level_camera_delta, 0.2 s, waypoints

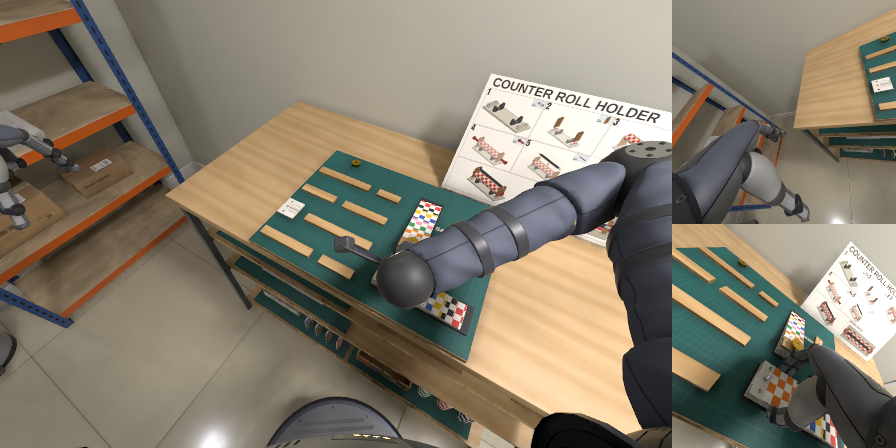R 127 513 273, -2 100 4, 52 -3 85, 52, tips 15 14 125, 24 80 126, 6 80 125, -10 42 56, -22 42 51. L -436 290 298, 0 100 0, 6 0 -100, 96, tips 15 12 123, 23 -106 124, 6 -106 125, -10 -40 67, -21 -39 60. Base. Head -3 51. Camera 560, 0 78 63, 100 0 0

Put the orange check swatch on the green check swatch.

R500502500500500500486t500501500i500499500r500499500l501500500 L500500500t500500500i499500500m500500500r500500500l500500500 B500500500
